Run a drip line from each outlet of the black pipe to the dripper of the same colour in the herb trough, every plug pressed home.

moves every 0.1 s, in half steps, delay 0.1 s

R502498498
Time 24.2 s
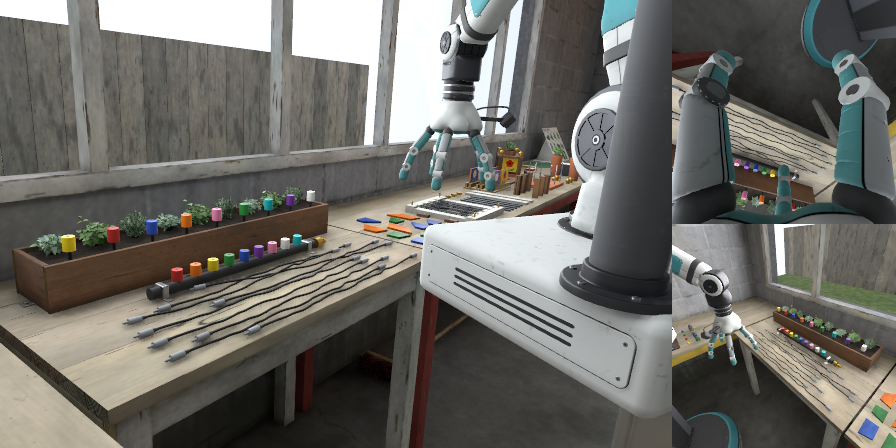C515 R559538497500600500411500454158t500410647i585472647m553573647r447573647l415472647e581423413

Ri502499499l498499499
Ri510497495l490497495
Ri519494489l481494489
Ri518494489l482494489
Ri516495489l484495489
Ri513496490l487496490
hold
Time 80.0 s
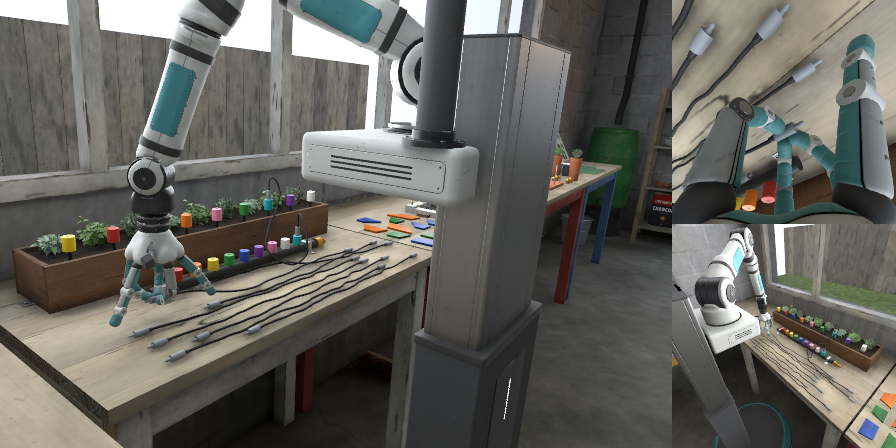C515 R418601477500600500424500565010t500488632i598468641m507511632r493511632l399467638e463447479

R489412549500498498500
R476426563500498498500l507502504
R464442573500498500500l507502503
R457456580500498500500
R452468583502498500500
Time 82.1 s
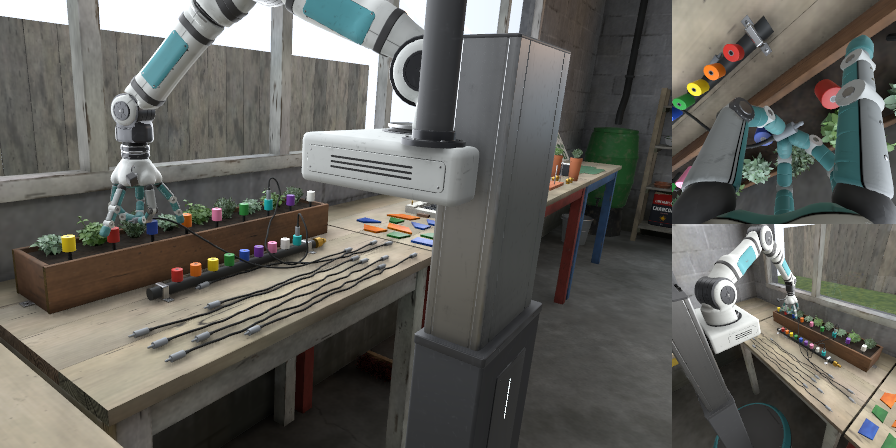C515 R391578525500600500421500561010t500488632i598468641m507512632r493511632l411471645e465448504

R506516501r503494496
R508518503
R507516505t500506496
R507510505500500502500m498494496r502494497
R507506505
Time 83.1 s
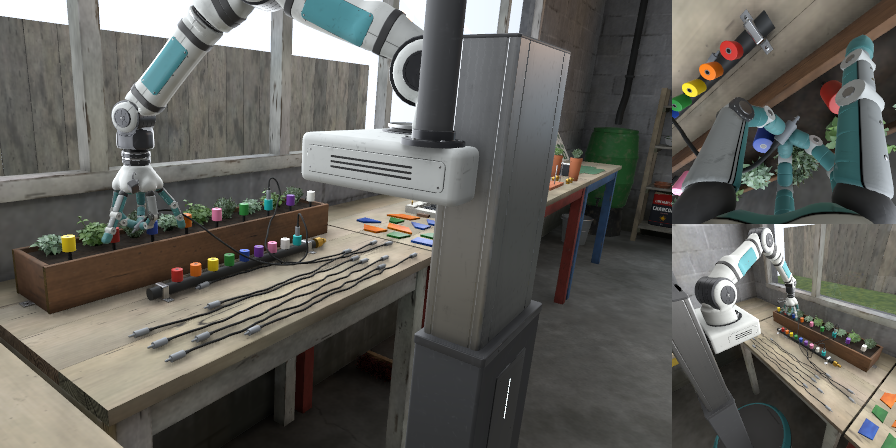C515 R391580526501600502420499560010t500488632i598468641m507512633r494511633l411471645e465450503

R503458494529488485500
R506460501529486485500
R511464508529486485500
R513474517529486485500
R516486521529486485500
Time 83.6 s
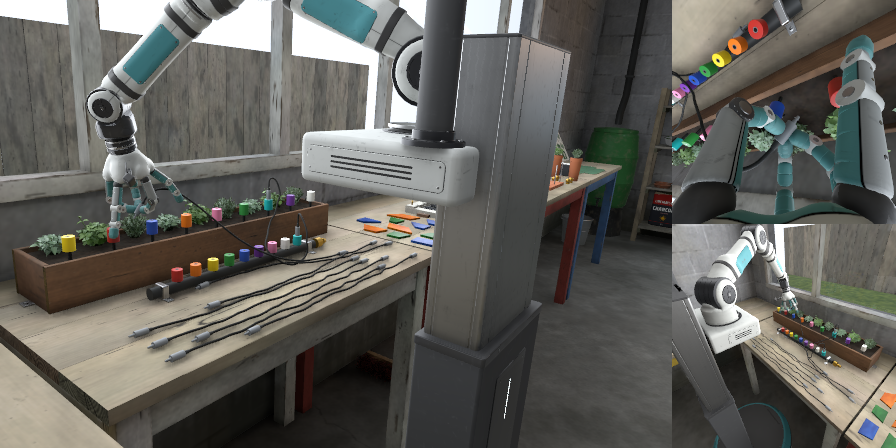C515 R392570526512595528413497549010t500488632i598468641m507512633r494511633l411471645e464447495

R516496521529486485500
R515500519529486485500
R512502514529486485500
R510502512529486485500
R508502510525488488500
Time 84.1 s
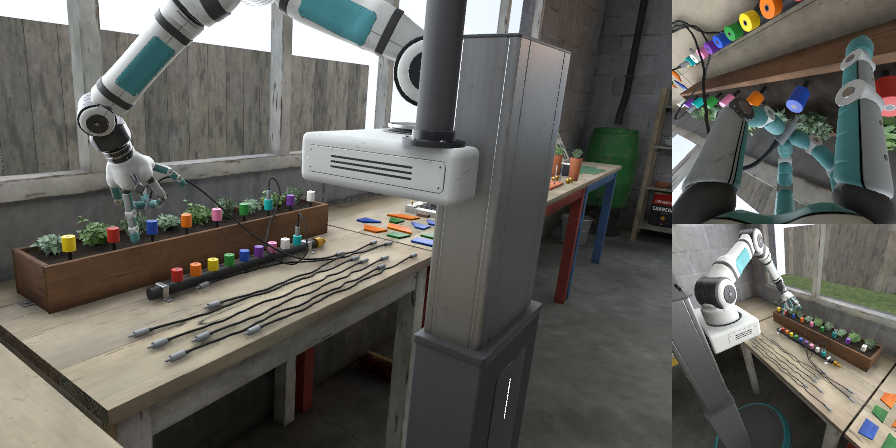C515 R396569532519582554407498536010t500488632i598468641m507512633r494511633l411471645e461451490

R509502508520492491500
R507498505511496496500
R504498503
hold
hold
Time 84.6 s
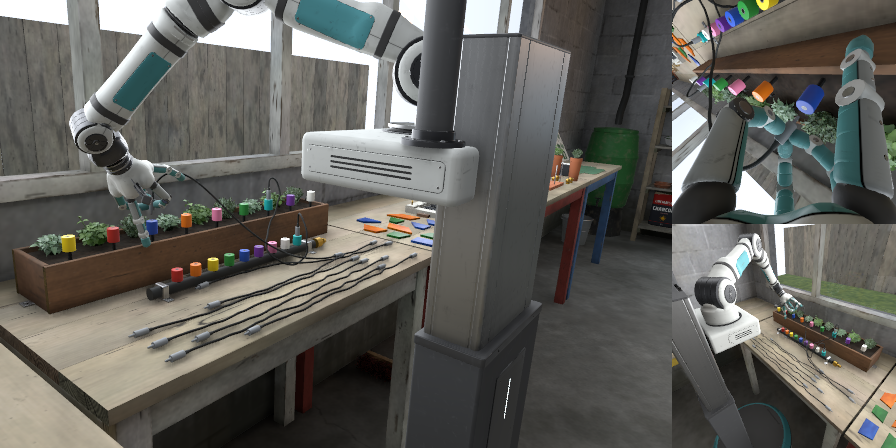C515 R396569534520572566405499530010t500488632i598468641m507512633r494511633l412471645e459455488

hold
R504508499505500505500
R504518499509500508500
R504518499
R504512501502500502500
R504508503
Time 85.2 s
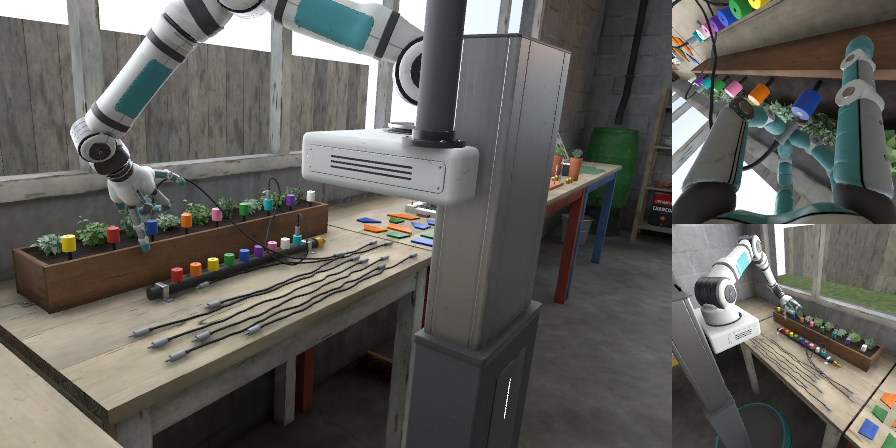C515 R397572534518570569405495530010t500488632i598468641m507512633r494511633l411471645e459457487

R504506501
R502502498498500502500
R501502494493500503500
R501500494491500503500
R501500492491500503500
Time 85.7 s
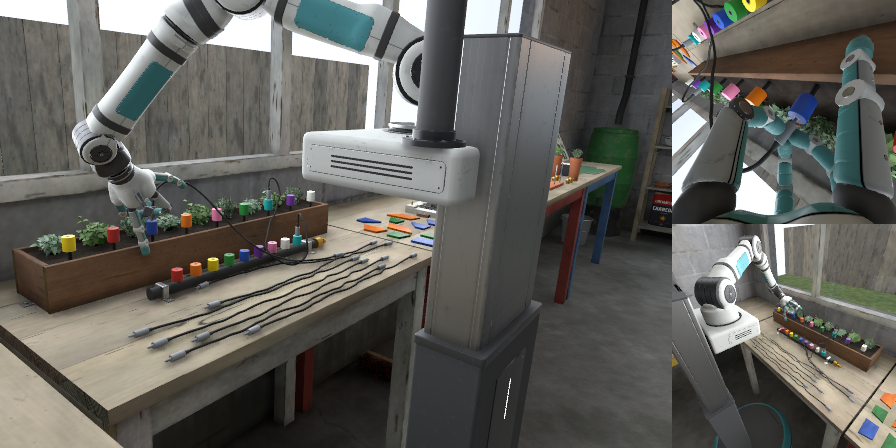C515 R397574534517572567405494530010t500488632i598468641m507512633r493511632l412471645e459457487

hold
hold
hold
R502500498t500510493m496491493r505492494l499500500
Rt500511492m495490492r505491493
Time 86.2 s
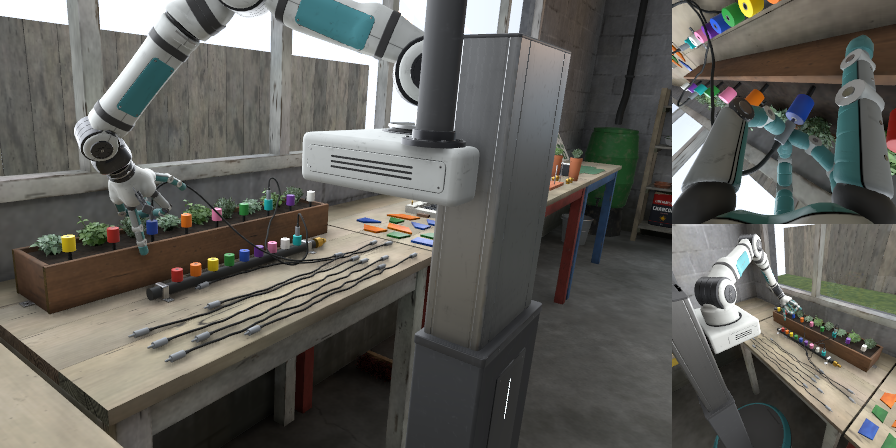C515 R396574533517574565405495530010t500488632i598468641m506512633r493511632l412471645e459456487

R502504498
R502506498
R502508498
R502508498
R502508500
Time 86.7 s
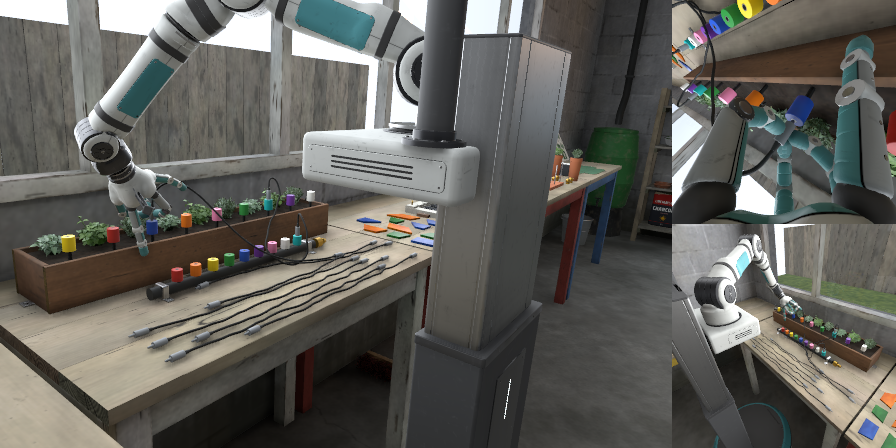C515 R397574533517574565405495530010t500488632i598468641m506512633r493511632l411471645e459456487

hold
hold
R502502500487506506500i502499498r506491493
R504498501474512511500t500507495i504498497m498492494r504494495l494498497
R504494501469514515500t500501498i510496492m501497497r501499498l487496492
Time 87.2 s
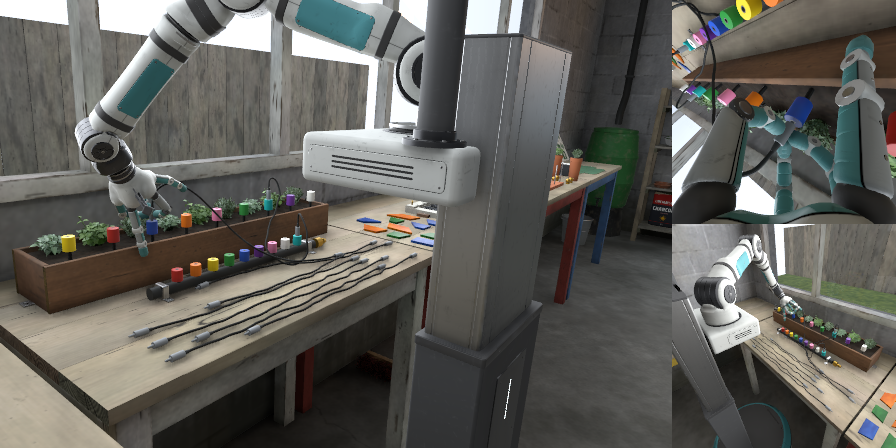C515 R397575533517577562405495532009t500488632i598468641m505512633r493510632l411471645e459455488

R502490498469514515500t500496501m504500500r498502501l482494489
R502486498469514513500t500496501i514496488m504500500r497503501
R502484498469514513500t500496501m504500500l490497492
R504486501469514513500t500498500m502501500l493498494
R504488501469514515500i507498494m500501500
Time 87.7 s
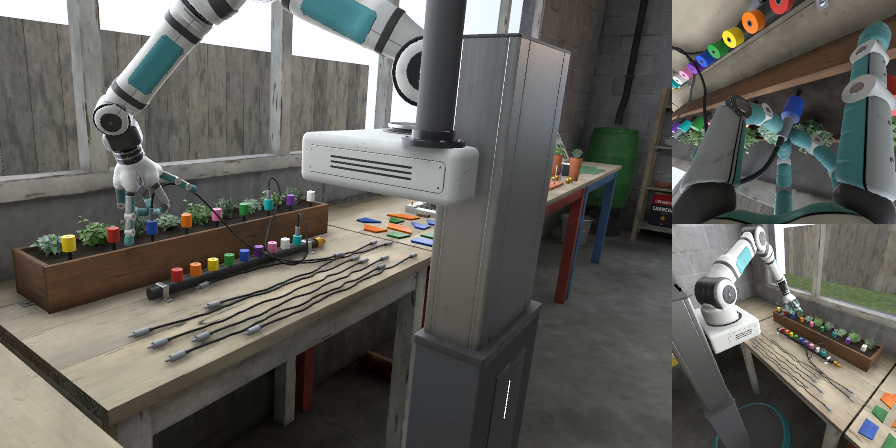C515 R396573532513592536411494546015t500484633i607465634m509512633r491513633l393465634e464447496

R504488501469514515500t500501500i504499496
R502486500469514513500i504499496
R504488501469514513500i503499497
R502488500473512513500i502499498
R502492502482508509500
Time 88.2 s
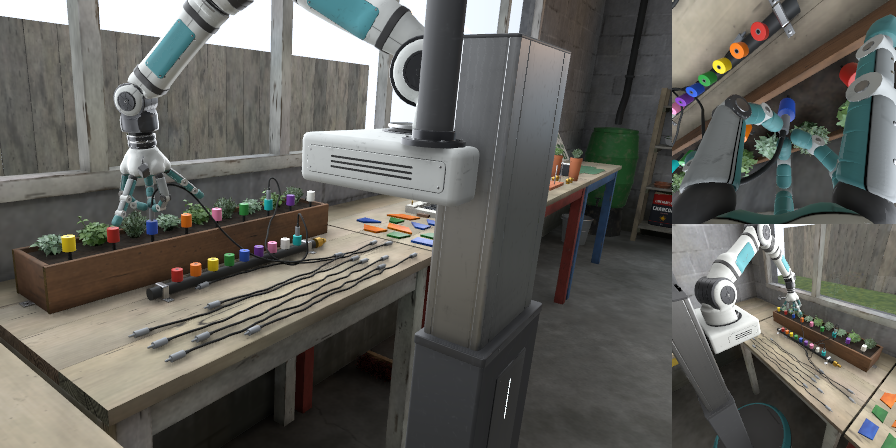C515 R396571531504600508418499558017t500484633i610465632m509513633r490513633l387463629e469442504

Ri503499497r501500500
hold
hold
Rt500502500i502499498m499498500r501498500
R506498501t500505500m497496500r503495500
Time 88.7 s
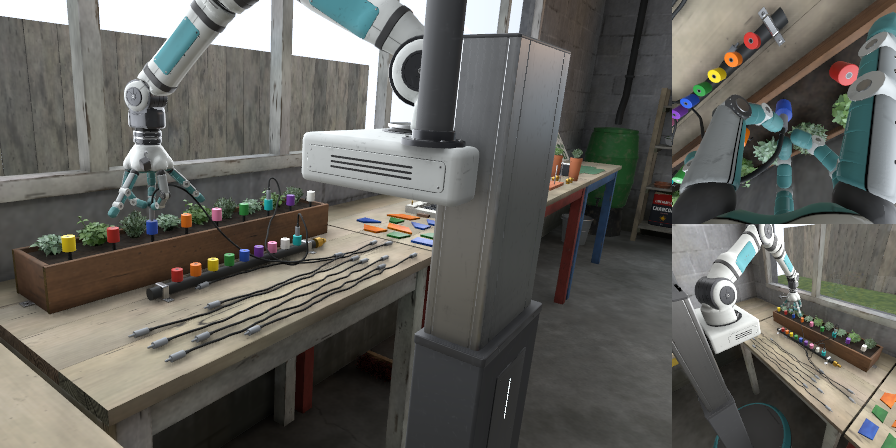C515 R396570531500600500421500561016t500484633i611464631m509513633r491514633l387463629e470441506

Rt500505500m497496500
R504500501t500505500m497496500r503495500
Rt500505500m497496500r503495500
R502502498t500503500m497496500r501499500
R504508499t500500499m496495500r501500499
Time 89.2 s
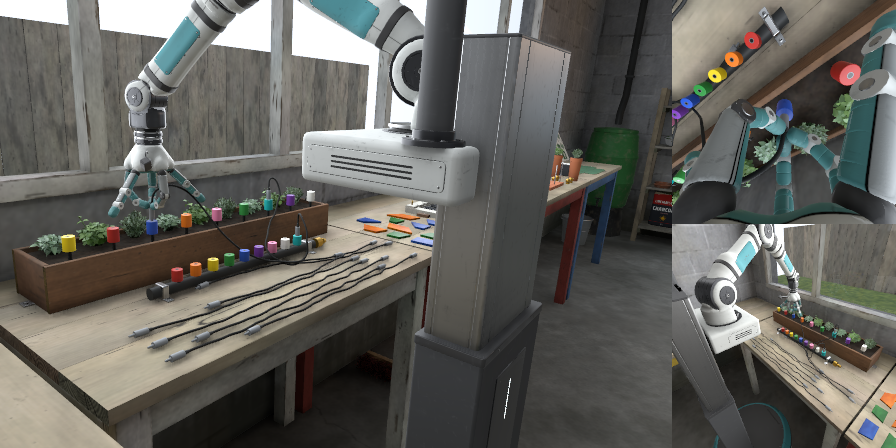C515 R396570531500600500421500561006t500490633i612463630m507509633r493509634l387463629e470441506

R504514499t500502499m499499499r502498498
R506522499t500505497i499500501m498497497r504495497l502501502
R509524497t500506497i498501502r504495497l504501503
R509520497l504501504
Ri498501502l504501503
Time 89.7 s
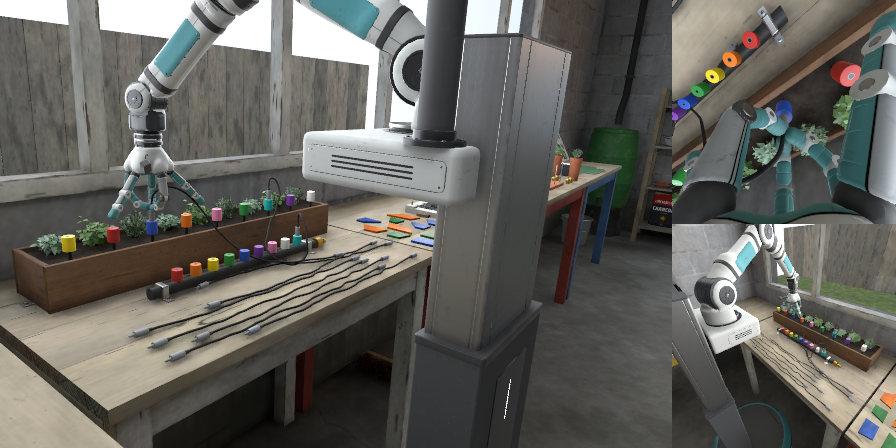C515 R396571531499600500421499561004t500490633i612464630m505507633r493509633l389464631e470442506

hold
hold
hold
hold
R506510499t500504498m498498498r503496498
R504502501t500499499i501500499m501502499r500500499l498499498
